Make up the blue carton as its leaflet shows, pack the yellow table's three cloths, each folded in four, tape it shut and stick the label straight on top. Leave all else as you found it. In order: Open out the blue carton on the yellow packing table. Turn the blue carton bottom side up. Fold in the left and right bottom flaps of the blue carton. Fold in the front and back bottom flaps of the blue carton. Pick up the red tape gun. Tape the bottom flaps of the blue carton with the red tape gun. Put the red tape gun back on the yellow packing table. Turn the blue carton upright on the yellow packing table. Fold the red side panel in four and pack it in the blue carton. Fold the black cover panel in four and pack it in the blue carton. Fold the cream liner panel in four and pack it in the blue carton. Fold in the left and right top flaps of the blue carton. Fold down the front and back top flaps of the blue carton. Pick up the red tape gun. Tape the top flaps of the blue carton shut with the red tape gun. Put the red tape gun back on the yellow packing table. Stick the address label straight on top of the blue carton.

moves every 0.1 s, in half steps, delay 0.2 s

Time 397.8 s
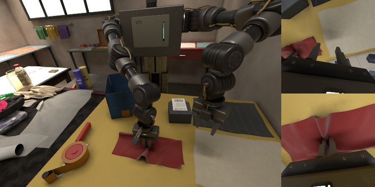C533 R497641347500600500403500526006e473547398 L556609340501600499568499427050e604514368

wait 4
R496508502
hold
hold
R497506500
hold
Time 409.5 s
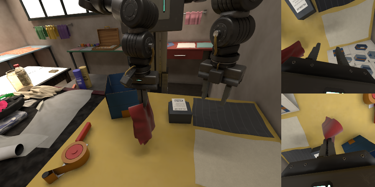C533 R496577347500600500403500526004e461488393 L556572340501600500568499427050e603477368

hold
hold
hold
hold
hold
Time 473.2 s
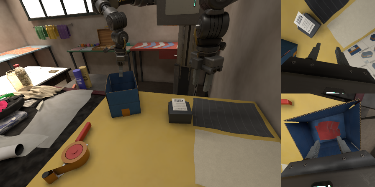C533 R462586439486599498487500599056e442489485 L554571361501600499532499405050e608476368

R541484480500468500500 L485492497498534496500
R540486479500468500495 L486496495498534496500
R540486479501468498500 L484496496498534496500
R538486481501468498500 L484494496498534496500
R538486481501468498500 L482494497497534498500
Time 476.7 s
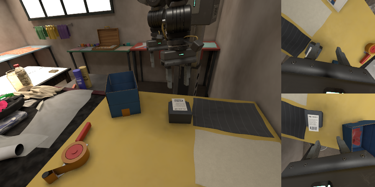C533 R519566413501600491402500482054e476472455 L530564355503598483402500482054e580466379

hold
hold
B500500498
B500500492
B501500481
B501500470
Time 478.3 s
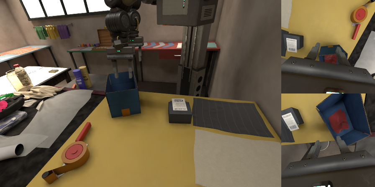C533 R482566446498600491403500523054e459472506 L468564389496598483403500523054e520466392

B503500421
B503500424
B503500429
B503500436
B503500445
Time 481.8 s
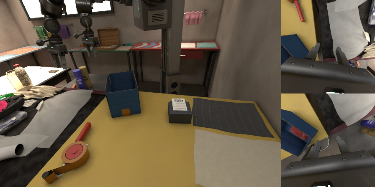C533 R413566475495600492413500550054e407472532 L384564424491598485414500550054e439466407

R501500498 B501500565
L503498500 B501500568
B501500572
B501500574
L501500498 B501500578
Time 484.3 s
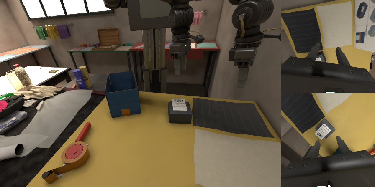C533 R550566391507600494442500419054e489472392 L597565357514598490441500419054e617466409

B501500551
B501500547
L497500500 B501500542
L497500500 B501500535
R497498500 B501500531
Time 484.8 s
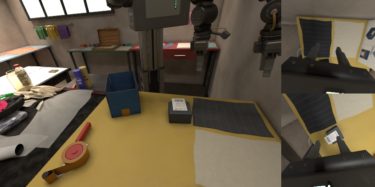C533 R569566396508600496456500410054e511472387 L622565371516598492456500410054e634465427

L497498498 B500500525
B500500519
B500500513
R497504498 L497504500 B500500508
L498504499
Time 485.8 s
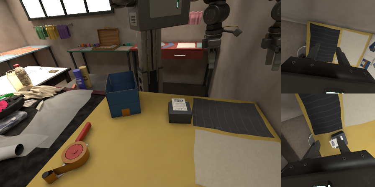C533 R580566401508600497466500406054e522472385 L635565381516598494466500406054e640466437

R500504500 L500504500
R500514500e500514500 L500514500e500514500
R500528500e500528500 L500528500e500528500
R500540500e500540500 L500540500e500540500
R500548500e500546500 L500548500e500546500
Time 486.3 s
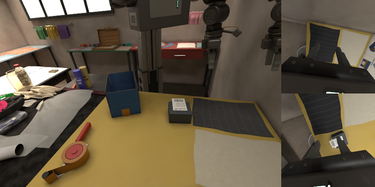C533 R580568401508600497466500406054e522475385 L635567381516598494466500406054e640469437

R500556500e500554500 L500556500e500554497
R500552500e500550500 L500552500e500550500
R500548500e500548500 L500548500e500548500
R499544502e500546500 L499546502e500546500
R499544502e500546500 L499544502e500546500
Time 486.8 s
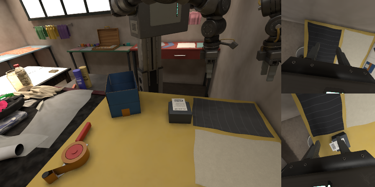C533 R580581401508600497466500406054e522488385 L635580381516598494466500406054e640481436

R500544500e500546500 L499544502e500546500
R500548500e500548500 L500548500e500548500
R500546500e500546500 L500546500e500546500
R500544500e500544500 L500544500e500544500
R500542500e500542500 L500542500e500542500
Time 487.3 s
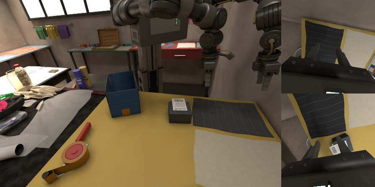C533 R580593401508600497466500406054e522500385 L635592381516598494466500406054e640493436

R500542500e500542500 L500542500e500542500
R499542502e500542500 L499542502e500542500
R500540500e498540499 L500540500e502540501
R500536500e498538499 L500536500e502538501
R500526500e497530500 L500526500e500530503
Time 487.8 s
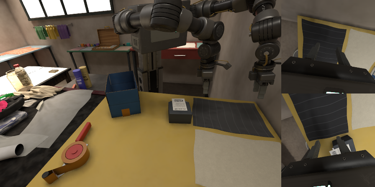C533 R580604401508600497466500406054e522511385 L635603381516598494466500406054e640504436

R499516502 L499514502e499518502
Le502510501
L500498500
hold
hold
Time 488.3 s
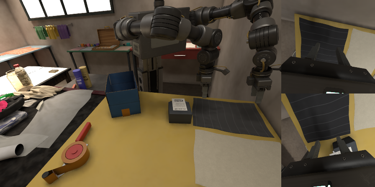C533 R580609401509600497466500406054e522515385 L635607381516598494466500406054e640509437

hold
R506526499500498500503 L509528504500498500503
R513552499500496500500 L518556506500496500500
R517570500500496500500 L526574509500496500497
R522568501500496500495 L527572507500496500500
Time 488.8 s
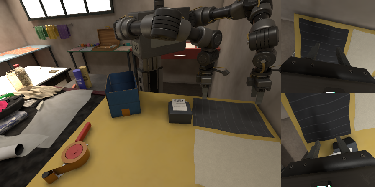C533 R581614401508600497467500406057e523519386 L637613382517598494467500406057e641513436

R519568501500496500500 L526574509500494500500
R516562502500494500500 L521568508
R507552500 L511554505
R503542500 L505542503
R500534500 L500534500
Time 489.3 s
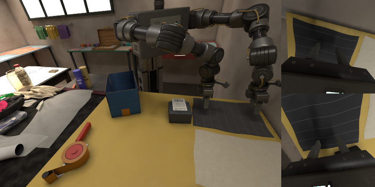C533 R586630401508600497471500404052e529531389 L643630384517598495470501404052e642525436

R499534502 L500532500
R500534500 L498534499
R500532500 L500532500
R500520500 L500522500
hold
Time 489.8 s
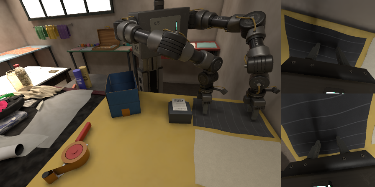C533 R586639401508600497471500404052e530537391 L643639384517598495470500405052e640532435

hold
L499498502
hold
hold
hold
R500496500 L500498500
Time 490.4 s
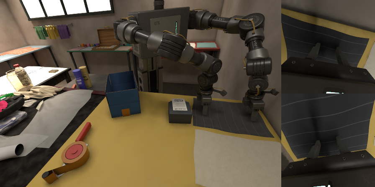C533 R586640401508600497471500404052e530538391 L643640384517598495470500405052e640533435

R500494500 L500496500
hold
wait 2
R500502500 L500502500
R500506500 L502506501
R502508501 L502510501
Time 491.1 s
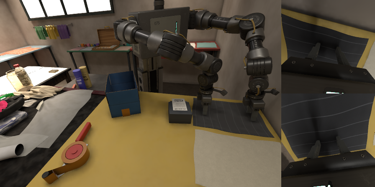C533 R586639401508600497471500404052e530538391 L643640384517598495470500405052e640533435

R502508501 L503510500
R500508500 L501508498
R500506500 L500506500
R501506498
R501506498 L500508500
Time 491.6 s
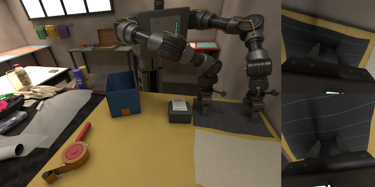C533 R586641401508600497471500404052e530539391 L643641384517598495470500405052e640534435

hold
L500506500
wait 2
R501506498500500500490 L500506500500498500490
hold
R500504500
hold
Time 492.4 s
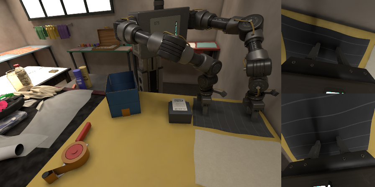C533 R586641401508600497471500404044e530539391 L643641384517598495471500404052e640534435

R500506500500500500490 L500508500500500500490
R500506500500500500490 L500508500500500500490
L500506500
hold
R500504500500500500490 L500508500500500500490
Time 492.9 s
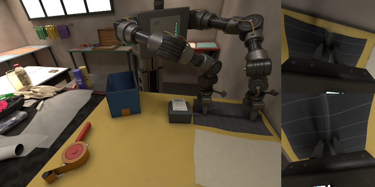C533 R586641401508600497471500404033e530539391 L643641384517598495471500404033e640534435

R500504500500500500490 L500508500500500500490
R500506497500500500503 L500506500502500501503
hold
R500504497500500500490 L500506500500502500490
R500506500500500500490 L500508500500502500490
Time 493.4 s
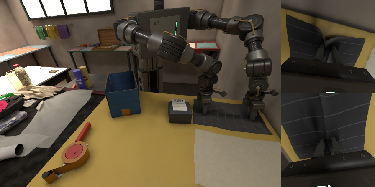C533 R586641401508600497471500404026e530539391 L643641384517598495471500404026e640534435

R500506500500500500490 L500508500500500500490
hold
R498504499502500501492 L500506500500500500492
R498506499502500501492 L502506501500500500492
R498506499500500500492 L502508501500500500503
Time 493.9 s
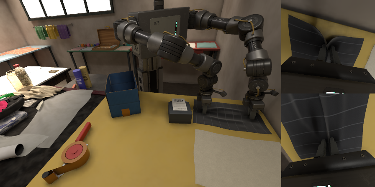C533 R586641401509600497471500404016e530539391 L643641384517598495471500404007e640534435

hold
L502506501502500501495
hold
hold
hold
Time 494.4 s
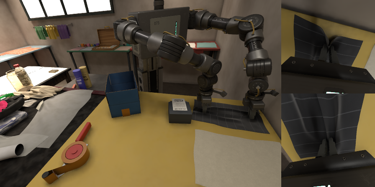C533 R586641401509600497471500404009e530539391 L643641384516599495471500404003e640534435

hold
hold
L503508500
hold
L502506501
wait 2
L503508500
hold
L503506500
hold
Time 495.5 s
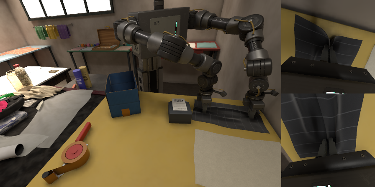C533 R586641401509600497471500404009e530539391 L643641384516599495471500404003e640534435

hold
hold
hold
hold
hold
hold
hold
hold
L503508500
hold
L503506500
hold
hold
hold
hold
hold
hold
hold
hold
L503508500
hold
L503506500
hold
hold
hold
hold
hold
hold
L503508500
hold
L503506500
hold
hold
hold
hold
hold
L503508500
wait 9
R500504500 L503504500
R500500500 L503502500500500497500
R499498502500500503500 L503498500
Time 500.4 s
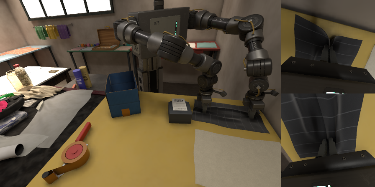C533 R586641401509600497471500404009e530539391 L643641384516599495471500404003e640534435

R497494500 L502496501
R497492500 L502494501
R497490500 L502490501
R497484500 L501482498
R498476499500500500495 L500474497
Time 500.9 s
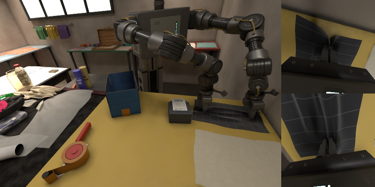C533 R586640401508600497471500404006e530538391 L643640384517598495471500404003e640533435

R500470497 L500468497
R501468498 L498468499
R500468497 L498468499
R498472499 L498472499
R500482497 L498482499
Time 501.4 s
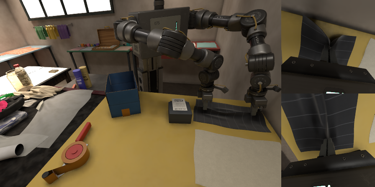C533 R586632401508600497471500404002e529533390 L643632383517598495471500404003e642527436

R500494500
hold
hold
hold
hold
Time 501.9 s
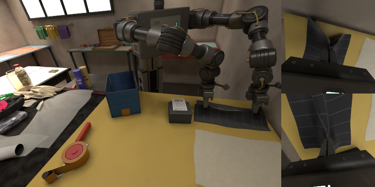C533 R586630401508600497471500404002e529531389 L643630383517598495471500404003e642525436

R500480497 L498482496
R497462493 L497462493
R497450490 L496450492
R496452492 L495452494
R497452490 L496454492
R497454490 L497454490
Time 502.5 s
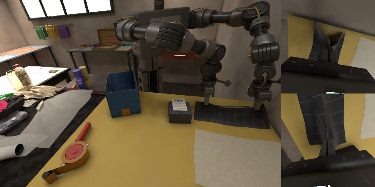C533 R585621399508600497471500404002e527525388 L643622382517598495471500404003e642520436

R497458488501502498500 L495458489
R494462488 L495460487
R494466488 L495464487
R495466487 L495464487
R497464488 L495466487
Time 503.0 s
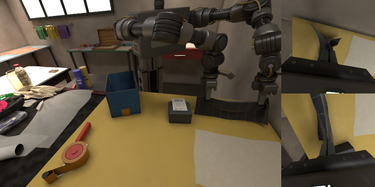C533 R584611396509600498470500405002e523518386 L642611379517598495471500404003e640513436

R497468488 L495468489
R497480493 L497478493
R498492496 L500492497
hold
hold
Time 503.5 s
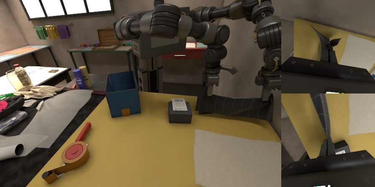C533 R583605394509600498470500405002e522513385 L641605376517598495471500404003e638509435

hold
hold
hold
hold
hold
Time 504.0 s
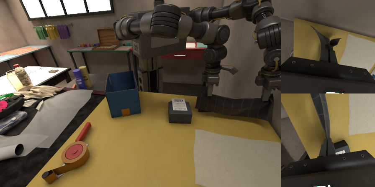C533 R584605394509600498470500405002e522513385 L641605376517598495471500404003e638510435

hold
hold
hold
hold
hold
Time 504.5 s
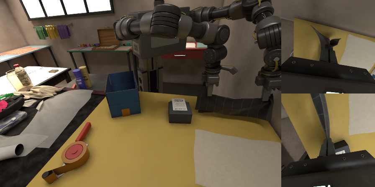C533 R584605394509600498470500405002e522513385 L641605376517598495471500404003e638510435

hold
hold
hold
hold
hold
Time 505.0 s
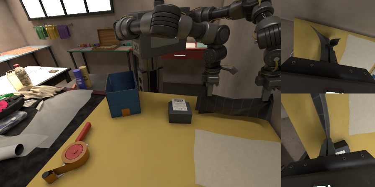C533 R584605394509600498470500405002e522513385 L641605376517598495471500404003e638510435

hold
hold
hold
hold
hold
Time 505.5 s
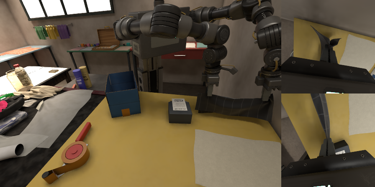C533 R584605394509600498470500405002e522513385 L641605376517598495471500404003e638510435

R498500503 L499498502496502495500
R495500504500500497500 L496498502495502489500
R492498504 L495498504494500484500
R492498504498500496500 L493500503496500482500
R492500504 L494500501494500484500
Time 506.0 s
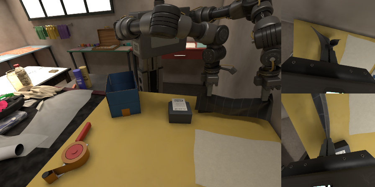C533 R583605394510599497470500405002e520513385 L640605377523597492470500405003e637509435

R493500503500500497500 L494498501494500484500
R493500503500500497500 L498498503494500484500
R493500503498500496500 L495500504494500484500
R495500504
L497498500499500494500
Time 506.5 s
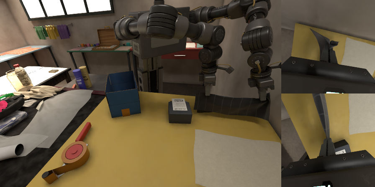C533 R581605395513599496470500405002e518514383 L639605377537592488470499405003e633508433

hold
L502500501500500500500
hold
hold
hold
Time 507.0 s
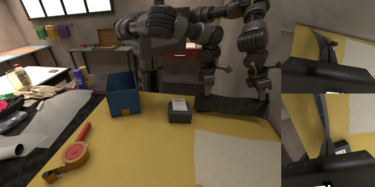C533 R581605395513599496470500405002e517514383 L639605377539591488470500405003e632508432

hold
hold
R510502524502500501500 L510504524500500503500
R519506548502500504500 L519506548
R525508565503500507500 L526508563502500504500
R527506566503500507500 L527508566504500505500e560502536
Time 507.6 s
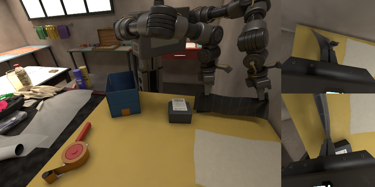C533 R582605400512599497470501405002e521514385 L640605382538592488470500405003e637507435

R523506564501500506500 L525508565503500507500e567512541
R521508560501500506500 L521508560
R519510553503500507500 L519510553502500504500
R516512546 L516512546502500504500
R511516530500500503500 L512516531
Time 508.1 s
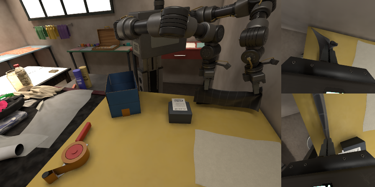C533 R588607415506600498470500405002e533516393 L646608397534593489470500405003e651507445

R506520516 L506522516
R500524500 L500524500
R495524489 L495524489
R493522483 L494520481
R492520480 L492518477
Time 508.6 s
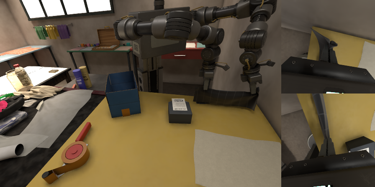C533 R590613419505600498470500405002e536520395 L648613401533594490470500405003e654511446

R493518475 L490516476
R491514474 L490516476
R491514471 L491516474
R490516473 L493514473
R491516474 L490514473
